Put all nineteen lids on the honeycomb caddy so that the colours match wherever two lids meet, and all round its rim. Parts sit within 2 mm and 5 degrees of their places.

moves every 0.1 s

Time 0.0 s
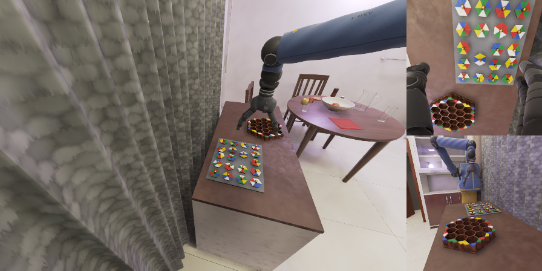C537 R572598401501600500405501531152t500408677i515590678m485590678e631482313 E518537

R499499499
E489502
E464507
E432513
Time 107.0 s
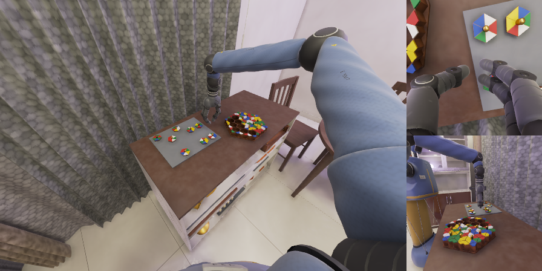C543 R512637445498600498409497459015t500480677i515518678m485518678e595521375 E490542

R434498500501513499500e444503513
R435499500501513499500e440497510
R434498501501514500500e439500508
R434498501501514500500e440507506
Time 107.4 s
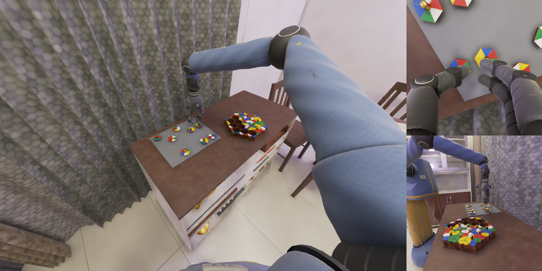C543 R485637446499600499402499479015t500480677i515518678m485518678e571520379 E490542

R435500501501513499500
R436501501501513499500e434510501
R444507500501513500500e440507498
R456512500501512500500e451511497
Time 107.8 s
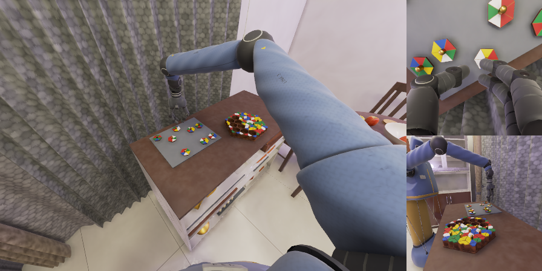C543 R461640447500600500400500497015t500481677i515518678m485518678e546522379 E490542

R473515500501509500500e468517499
R488515499500505500500e482519501
R497508499
hold
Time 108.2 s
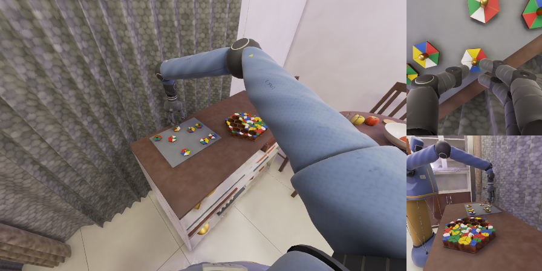C543 R456645447500600499400500504015t500481677i515518678m485518678e537528379 E490542

R500499499501500500500
hold
R499500499t500501500i500499500m500499500
R499505499t500504499i500497499m500497499
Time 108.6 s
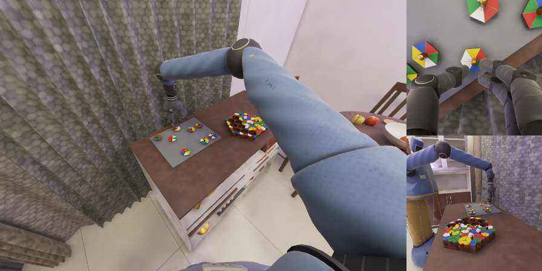C543 R456645447500600500400500504015t500481677i515518678m485518678e537528379 E490542

R499511499t500503500i500496500m500496500
R500514499t500502499i500498499m500498499
R499511499t500504499i500497499m500496499
R499506499t500501500i500499500m500499500
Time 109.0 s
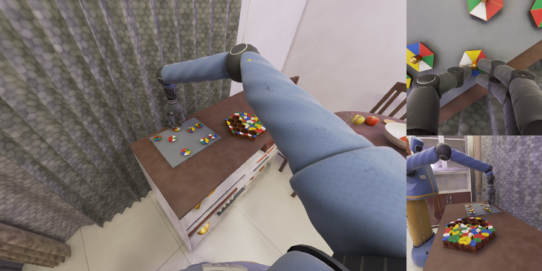C543 R456651447500600500400500504007t500485676i515515677m485514677e537531379 E490542

Rt500502500i500498500m500498500
Rt500504498i500496499m500497499
R500497498t500506497i500495498m500496498
R500487499
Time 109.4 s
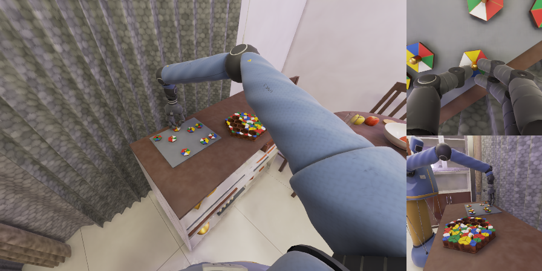C543 R456651447500600500400500504003t500487675i515514677m485511676e537532380 E490542

R503475498500499500500i500494498m500497499
R515465496500489500500t500504499
R531463494500478500500e530466497
R547472491500467501500
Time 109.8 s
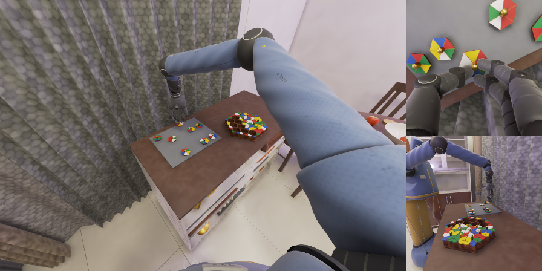C543 R462639446500600500401500489002t500487675i515514677m485509676e545521379 E490542

R558485489500459501500
R563496489499456500500
R563499489499456500500e547477492
R562499489499456500500
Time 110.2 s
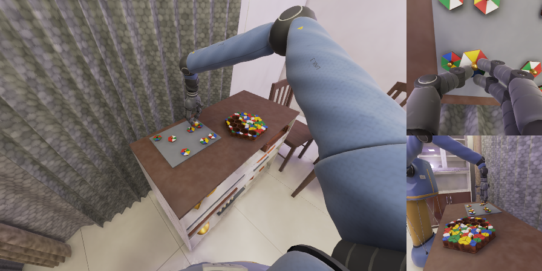C543 R490636441499600499431499428002t500487675i515514678m485509676e568509376 E490542

R563497488499456500500
R563498488499456499500
R563499488500456499500e537480486
R562499489500456500500e534478484
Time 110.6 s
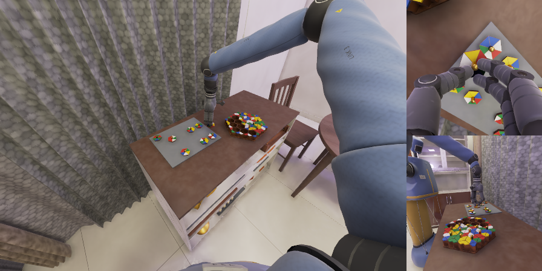C543 R514636438500600499480499402002t500487675i515514678m485509676e586499371 E490542

R562498489499456500500
R562498489499456499500
R562498489500456499500
R560498489500457499500e534491484
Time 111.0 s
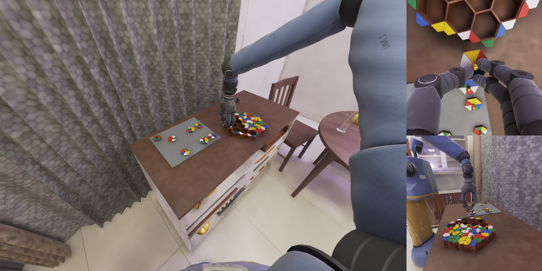C543 R544636433502600498549498413002t500487675i515514678m485509676e601490363 E490542

R558498489500459499500e540501485
R557498490500460499500e545510485
R557499490500460499500e547513483
R555498490500460499500e545514482
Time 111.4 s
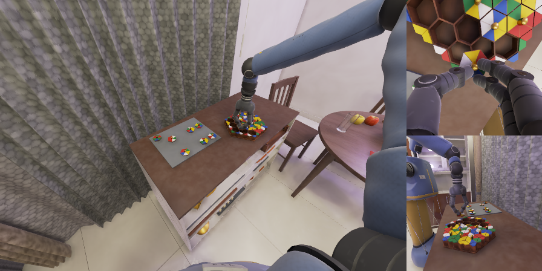C543 R568636429503600499589497455002t500487675i515514678m485509676e620491355 E490542

R552498490500460499500e542514481
R543499492500468499500e536516484
R531502494500479499500e528519490
R517504497500489499500e518520497
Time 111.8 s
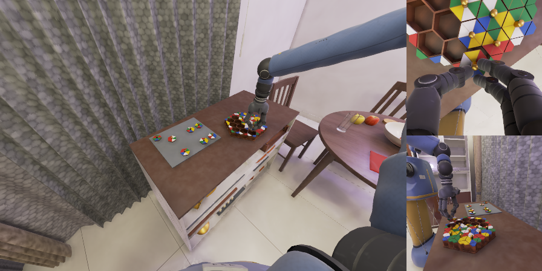C543 R584637427503600500600497494002t500487675i515514678m485509676e636497347 E490542

R506506499e510518501
R500505499e504513503
hold
hold
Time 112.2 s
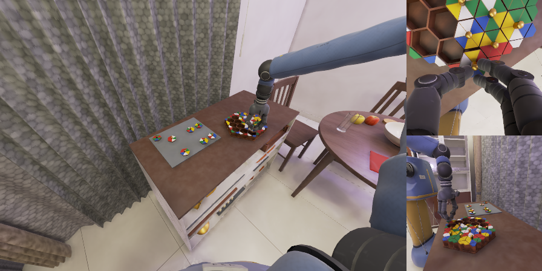C543 R585639427504600500600496495002t500487675i515514678m485509676e639501347 E490542

R499499498501500499500t500503499i500493497
R499507498502500499500e505513502
R499515498503499499500e511524502
R500516498503499499500e510526503
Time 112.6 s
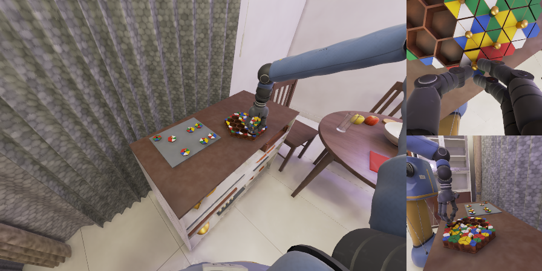C543 R585643427505600503600495496002t500487675i515514677m485509676e641506347 E490542

R500511499t500503499i500495498e508521502
R498505498t500501500i500498500e505516502
R498503497t500499500i500501500m500501500e504514502
Rt500498500i500502500m500503500e503510501
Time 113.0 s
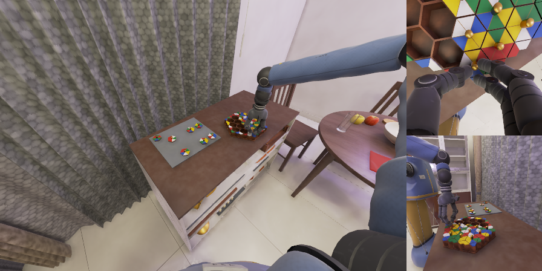C543 R585646426506600504600495496004t500486676i515515678m485509676e644512348 E490542

Rt500497500i500503500m500504500
hold
hold
R499488499i500500499e504506499
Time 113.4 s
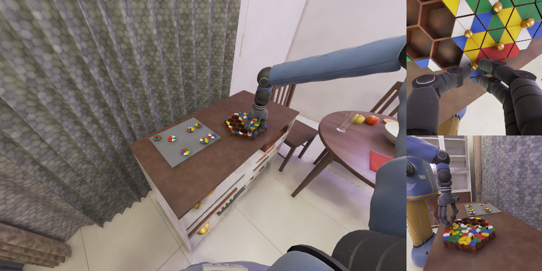C543 R585646426505600504600495496009t500484676i515517678m485513676e644513347 E490542

R497479500t500499500i500499500e506508498
R488476499t500498500i500501500m500503501
R475481497t500498501m500504502
R457487496t500498501m500504502
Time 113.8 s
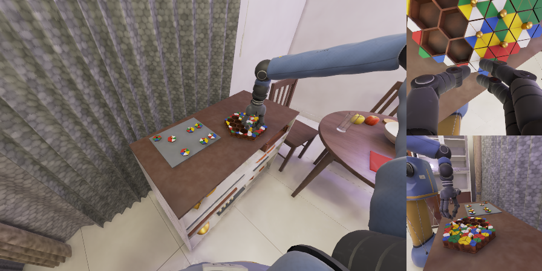C543 R580639426505600504600495496011t500482676i515517678m485515676e644513348 E490542

R444494496499500500500t500498501m500503502
R437497496e463498526
R437499495m500502500e461498525
R437498494500500501500m500501500e462499523
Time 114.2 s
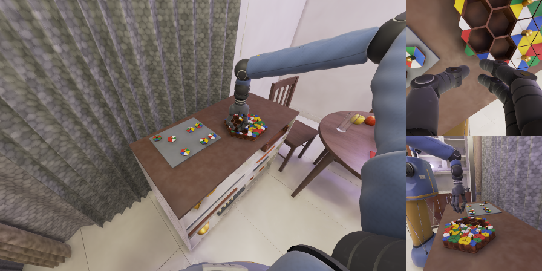C543 R552637424505600504600495496015t500481677i515518678m485518678e630510357 E490542

R438498494499500502500e460501523
R437498494e459502522
R437499494e457503521
R437499495500500501500e455504520
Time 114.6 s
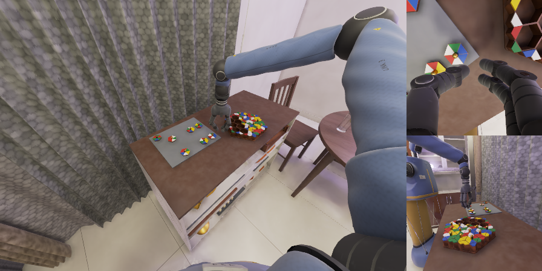C543 R529637422504600503600496496015t500480677i515518678m485518678e612510366 E490542

R437498495e453504519
R437498495499500501500e453505517
R437498495e453505515
R438499495500500502500e452505513
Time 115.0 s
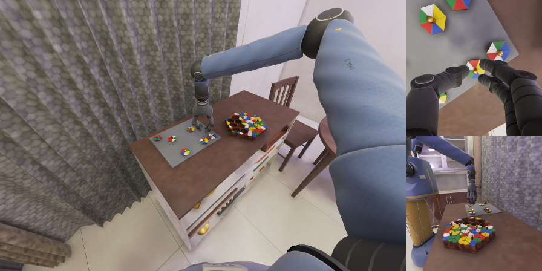C543 R503637421503600502600497496015t500480677i515518678m485518678e591510373 E490542

R437499494500500502500e448499510
R438499494e447499508
R437498495500500501500
R438499495499500501500
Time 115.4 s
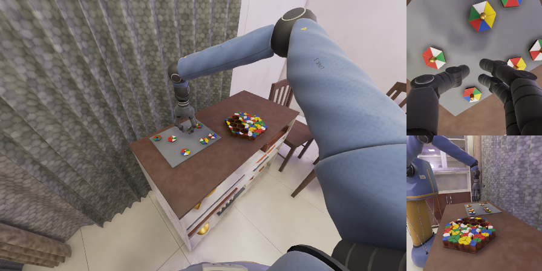C543 R474637419502600501600498496015t500480677i515518678m485518678e569510377 E490542

R439501495
R447507496500499501500
R458513496
R474515497500500501500
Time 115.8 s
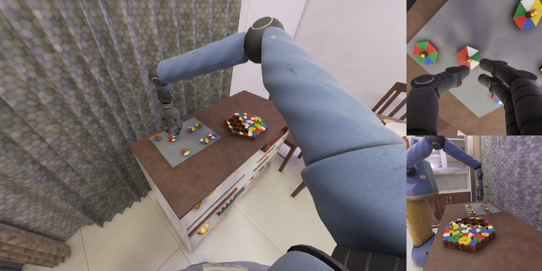C543 R454641417501600500600499497015t500480677i515518678m485518678e550515378 E490542

R488514498
R497508499
hold
hold
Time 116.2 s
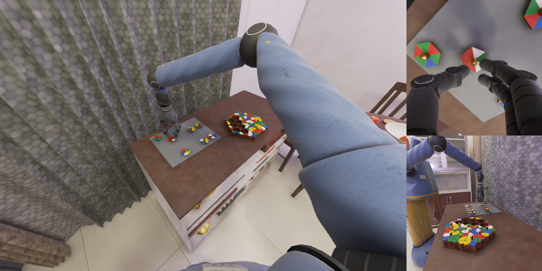C543 R452645417501600500600499496015t500480677i515518678m485518678e547518379 E490542

hold
R499506499t500502499m500499499
R499514499t500505498i500498499m500497499
R499516499t500501500i500501500m500499500
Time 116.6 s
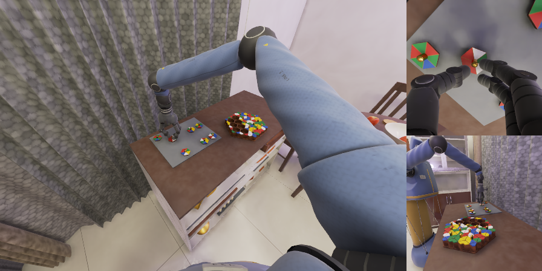C543 R452648417501600500600499496013t500482676i515518677m485517677e546520379 E490542

R499512499t500502500i500499500m500498500
R499506499t500500501i500499501m500499501
Rt500503501i500497501m500496501
Ri500496501
